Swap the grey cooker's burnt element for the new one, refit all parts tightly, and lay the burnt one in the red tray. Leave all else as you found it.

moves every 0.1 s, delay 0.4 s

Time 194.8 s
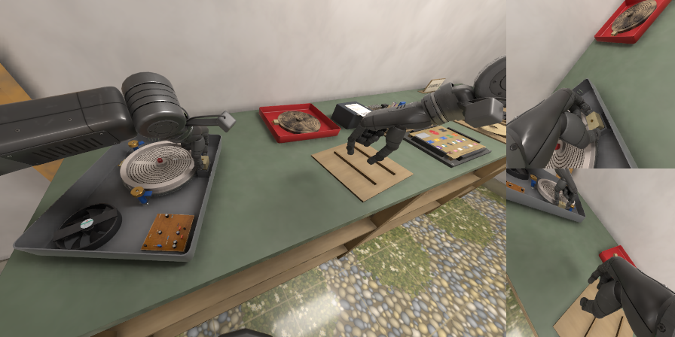C545 R571563330500600500425500566019t515523624i515570626m506544574r490540567l479539559e633548260 L472579336500600500498500400016t515474624i515433625m506455563r490458556l478458551e403537269 E488528

L500502499
hold
hold
Lt501488497i502512497r500499500
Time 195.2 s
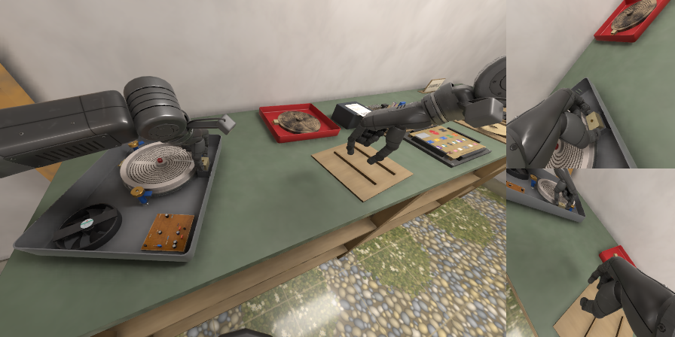C545 R571563330500600500425500566019t515523624i515570626m506544574r490540567l479539559e633548260 L472581336500600500498500400016t515474624i515433625m506455563r490458556l478458551e403538270 E488528

Lt500496499i500504499
Lt500501500i500499500r500501500
Lt500501500i500499500r500501500
Lt500502500i500498500
Lt500502500i500498500
Lt500505500i500495500m500501502r500500501l500501501
Lt500504500m500501505r500501504l501503503
Lm500500506l500501504
Lm500500506r500501506l500501503
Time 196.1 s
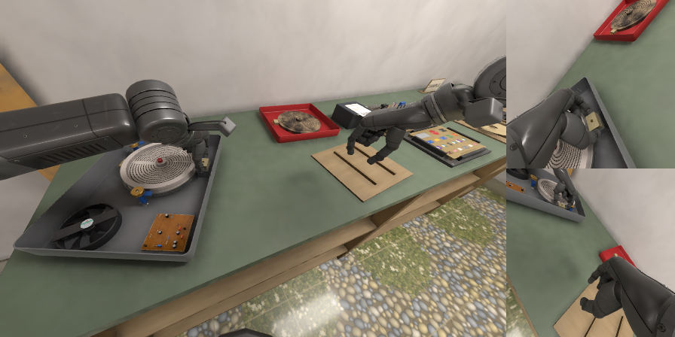C545 R571563330500600500425500566019t515523624i515570626m506544574r490540567l479539559e633548260 L472582336500600500498500400019t515477624i515430625m506455563r490458556l478458551e403538270 E488528

R496499499 L499496499m500500506r500500505l501501505
R479499499 L498482499m500501505r500500504
R458499498500501500500 L493468500l501500504
R440498498500502500500e481491533 L476468506r500500502l500500502
